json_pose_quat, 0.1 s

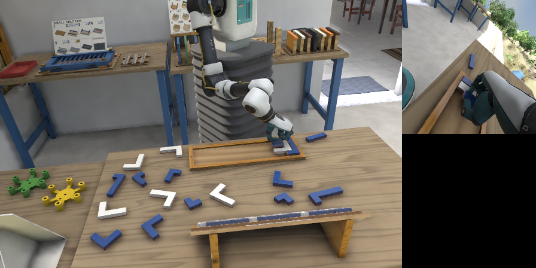R 455 -160 852, -2 0 -100, 45 89 -1, 8, tips 18 30 107, 18 62 108, 7 45 63, -10 42 56, -22 42 51. Base. Camera 1164 -944 1536, -73 44 -52, 56 83 -8
{"arm": {"position": [0.455, -0.160, 0.852], "rotation": [0.008, -0.230, -0.973, 0.002], "gripper": 0.008, "thumb": [0.018, 0.030, 0.107], "index": [0.018, 0.062, 0.108], "middle": [0.007, 0.045, 0.063], "ring": [-0.010, 0.042, 0.056], "little": [-0.022, 0.042, 0.051]}, "base": [0.000, 0.000, 0.000]}

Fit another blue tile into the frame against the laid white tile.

{"arm": {"position": [0.455, -0.160, 0.846], "rotation": [0.007, -0.231, -0.973, 0.002], "gripper": 0.000, "thumb": [0.019, 0.041, 0.101], "index": [0.020, 0.051, 0.102], "middle": [0.007, 0.045, 0.062], "ring": [-0.010, 0.042, 0.057], "little": [-0.021, 0.041, 0.052]}}
